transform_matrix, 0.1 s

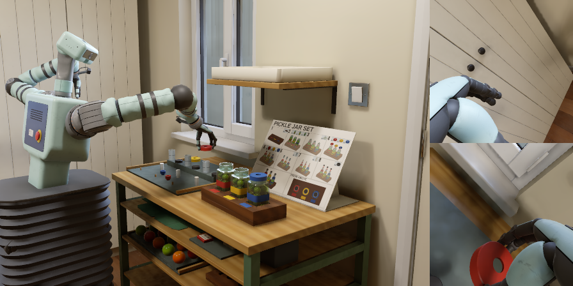R 637 -140 136, 2 0 -100, 99 -12 2, 51, tips 12 8 105, 21 72 105, 5 72 105. L 305 468 346, 0 -1 -100, -41 -91 1, 81, tips 13 10 103, 18 -89 104, 3 -90 105. Base. Camera -529 -1642 525, 62 76 -19, 78 -63 -1
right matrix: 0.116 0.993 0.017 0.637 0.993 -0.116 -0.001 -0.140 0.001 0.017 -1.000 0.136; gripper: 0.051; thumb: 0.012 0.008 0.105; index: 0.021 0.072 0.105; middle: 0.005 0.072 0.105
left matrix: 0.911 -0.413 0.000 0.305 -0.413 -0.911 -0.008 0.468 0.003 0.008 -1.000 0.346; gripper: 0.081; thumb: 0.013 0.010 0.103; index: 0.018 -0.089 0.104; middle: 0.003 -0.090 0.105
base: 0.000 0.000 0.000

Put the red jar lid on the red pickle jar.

right matrix: 0.130 0.992 -0.001 0.610 0.992 -0.130 -0.009 -0.194 -0.009 0.000 -1.000 0.145; gripper: 0.036; thumb: 0.015 0.036 0.099; index: 0.018 0.058 0.104; middle: 0.005 0.058 0.102
left matrix: 0.911 -0.413 0.000 0.305 -0.413 -0.911 -0.007 0.469 0.003 0.007 -1.000 0.345
